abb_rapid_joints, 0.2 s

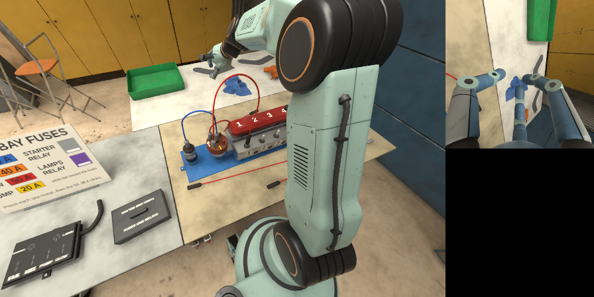R joints 6 23 82 30 29 -1, 709 -14 350, 70 16 -70, 67 -49 56, 26, tips 0 -36 147, 12 7 146, -12 7 147. Torso joints 305. Base. Head -20 55. Camera 38 185 697, 54 -20 -82, -34 -94 0
MoveAbsJ [5.9,23.3,81.8,30.4,28.6,-1.4], vmax, fine, tool0;
g_MoveTo 26.4;
Set_thumb [0.0,-36.1,146.8];
Set_index [12.0,6.7,146.4];
Set_middle [-12.0,7.0,146.7];
Set_torso [305.2];
Set_base [0.0,0.0,0.0];
Set_head [-19.9,54.9];

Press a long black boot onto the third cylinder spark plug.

MoveAbsJ [6.2,26.5,74.9,21.0,37.5,0.8], vmax, fine, tool0;
g_MoveTo 26.6;
Set_thumb [0.0,-36.5,146.7];
Set_index [12.4,7.0,145.8];
Set_middle [-11.8,7.7,146.2];
Set_base [-0.2,-0.1,0.0];
